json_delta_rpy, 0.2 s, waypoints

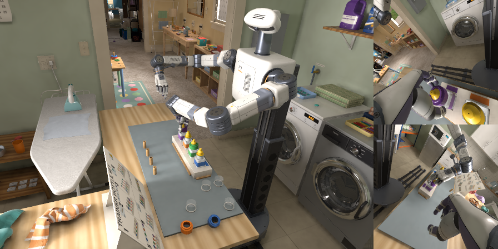R 451 -386 227, 0 1 -100, 0 100 1, 16, tips 15 25 124, 15 69 126, 6 43 74, -10 40 66, -22 39 59. L 411 -128 128, 0 2 -100, 65 76 1, 58, tips 15 -10 125, 24 -83 125, 6 -83 125, -10 -40 64, -21 -38 57. Base. Camera 850 1027 866, -32 -80 -50, -94 35 4

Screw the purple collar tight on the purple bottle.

{"right": {"position": {"x": -0.3, "y": -0.7, "z": -0.2}, "rotation": {"roll": -0.1, "pitch": 0.0, "yaw": 0.0}, "thumb": {"thumb_x": 0.1, "thumb_y": -0.1, "thumb_z": 0.0}, "index": {"index_x": -0.1, "index_y": -0.4, "index_z": -0.1}, "middle": {"middle_x": -0.1, "middle_y": 0.1, "middle_z": -0.2}, "ring": {"ring_x": 0.0, "ring_y": 0.0, "ring_z": 0.1}, "little": {"little_x": 0.3, "little_y": 0.3, "little_z": -0.8}}, "left": {"position": {"x": -0.5, "y": -1.3, "z": 0.5}, "rotation": {"roll": -0.5, "pitch": -0.1, "yaw": 24.0}, "thumb": {"thumb_x": -0.2, "thumb_y": 0.5, "thumb_z": 0.0}, "index": {"index_x": 0.0, "index_y": -0.3, "index_z": 0.0}, "middle": {"middle_x": 0.5, "middle_y": 0.2, "middle_z": 0.0}, "ring": {"ring_x": 0.0, "ring_y": 0.1, "ring_z": 1.7}, "little": {"little_x": 0.6, "little_y": -0.1, "little_z": 0.8}}}
